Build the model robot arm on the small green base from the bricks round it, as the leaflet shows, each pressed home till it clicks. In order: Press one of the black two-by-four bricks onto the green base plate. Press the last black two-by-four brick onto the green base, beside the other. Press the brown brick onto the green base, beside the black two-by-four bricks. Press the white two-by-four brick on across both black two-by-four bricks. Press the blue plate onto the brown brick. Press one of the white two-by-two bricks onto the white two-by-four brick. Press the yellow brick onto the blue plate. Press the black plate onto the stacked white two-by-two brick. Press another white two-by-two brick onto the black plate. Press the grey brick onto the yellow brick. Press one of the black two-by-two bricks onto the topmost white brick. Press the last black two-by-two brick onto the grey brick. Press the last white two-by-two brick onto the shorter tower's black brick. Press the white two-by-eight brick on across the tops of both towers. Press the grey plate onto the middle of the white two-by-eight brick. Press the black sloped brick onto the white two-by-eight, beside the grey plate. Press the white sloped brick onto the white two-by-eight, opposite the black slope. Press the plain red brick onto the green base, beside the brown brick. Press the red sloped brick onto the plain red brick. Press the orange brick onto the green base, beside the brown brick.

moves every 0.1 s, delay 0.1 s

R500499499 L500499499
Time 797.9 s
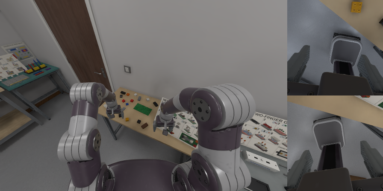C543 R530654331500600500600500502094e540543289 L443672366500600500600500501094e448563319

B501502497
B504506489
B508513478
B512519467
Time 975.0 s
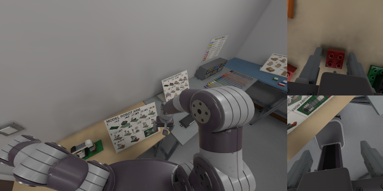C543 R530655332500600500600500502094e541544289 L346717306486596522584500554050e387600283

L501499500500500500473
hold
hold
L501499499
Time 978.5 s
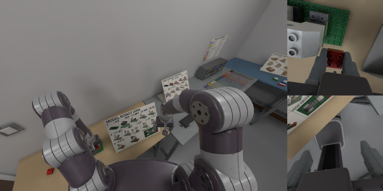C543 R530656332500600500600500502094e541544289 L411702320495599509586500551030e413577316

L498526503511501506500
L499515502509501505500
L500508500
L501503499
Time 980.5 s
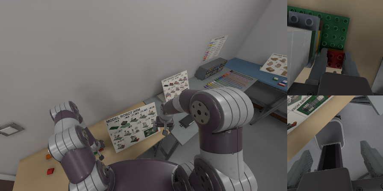C543 R530656332500600500600500502094e540544289 L411716322487596523587500550031e409593321

hold
L500504499
L500501499
hold
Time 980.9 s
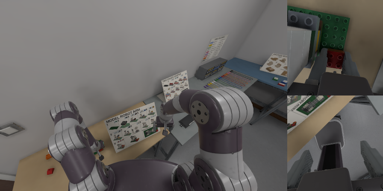C543 R530656332500600500600500502094e541544289 L411716322487596523587500550030e409592320

hold
hold
L501500499500500500510
L501500499500500500505
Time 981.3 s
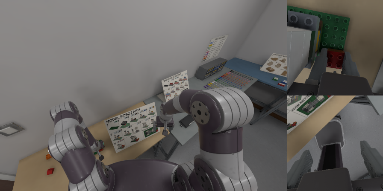C543 R530656332500600500600500502094e541544289 L411716322487596523587500550041e410592320

L500500500
hold
L501493499
L501481498
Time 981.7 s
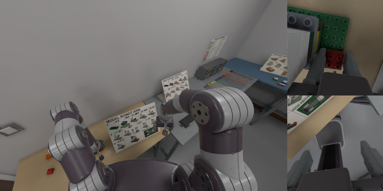C543 R530656332500600500600500502094e541544289 L411716321487596523587500550035e410592320

L501470498498497498500
L501463497494491496500
L502459496491487494514
L503459496490485493500
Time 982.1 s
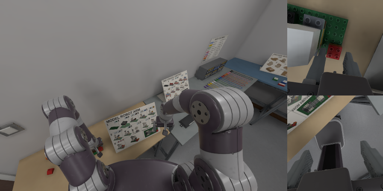C543 R530656332500600500600500502094e541544289 L411701321490598515581499559037e415575315

L503458496490485492500
L503458496491486491500
L502458496493485492500
L500458495496483496500
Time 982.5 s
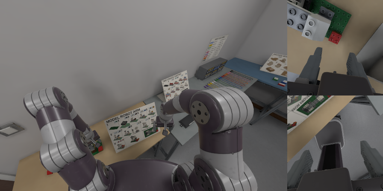C543 R530656332500600500600500502094e541544289 L411684320499600502566499575049e422558305

L496459492498482499500
L492461489500481499500
L487464485500481499500
L482468480499482499500
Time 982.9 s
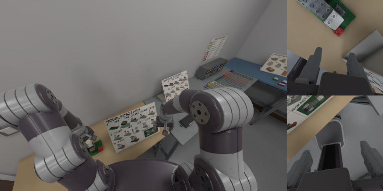C543 R530656332500600500600500502094e541544289 L408667315500600501544499590049e428546292

L478475476499482500500
L475482473499481500500
L473488471499481500500
L471493470499481500500
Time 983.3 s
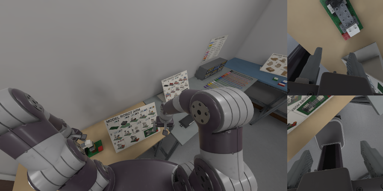C543 R530656332500600500600500502094e541544289 L398659305501600501519499598049e428543281

L471496469499482500500
L471499469499482501500
L471499469499482501500
L471499469499481501500
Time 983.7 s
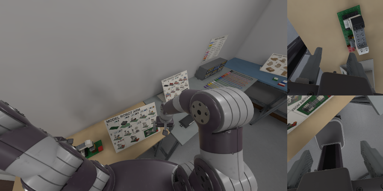C543 R530656332500600500600500502094e541544289 L386658292501600501493499600049e423543276

L470499470499481501500
L469500470499481501500
L468500471499482500500
L467500473499482500500
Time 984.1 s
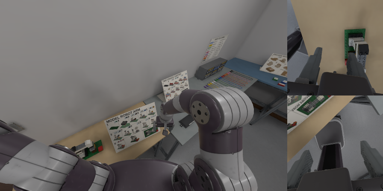C543 R530656332500600500600500502094e541544289 L373658279501600501466499594049e415546271

L465499477499481501500
L462499482499481501500
L460499490500482501500
L459500499500482501500
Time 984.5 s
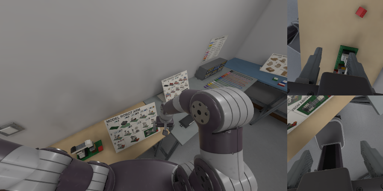C543 R530656332500600500600500502094e541544289 L359658272501600501445500584049e409549268

L463500507499481501500
L468501513499481501500
L472506517500482501500
L473514519500482501500
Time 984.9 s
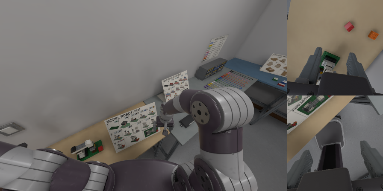C543 R530656332500600500600500502094e541544289 L343659276500600500423500564049e398558270

L475524517500482500500
L480532513501482501500
L487538508501481501500
L492540505500481501500
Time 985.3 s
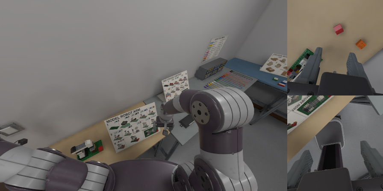C543 R530656332500600500600500502094e541544289 L335672282501600500409500541049e388570273

L496541503500482501500
L499542502500482501500
L500542500500481501500
L501542500500481501500
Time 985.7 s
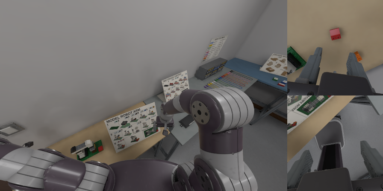C543 R530656332500600500600500502094e541544289 L333690283501600500401501515049e381582275

L501541500500482501500
L501541500500482501500
L501538500503482501500
L501530501508484502500
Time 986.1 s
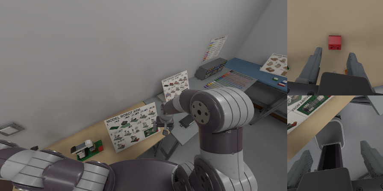C543 R530656332500600500600500502094e541544289 L333705283501600500400501492049e378592276

L500519501508488502500
L500508500505494502500
hold
hold
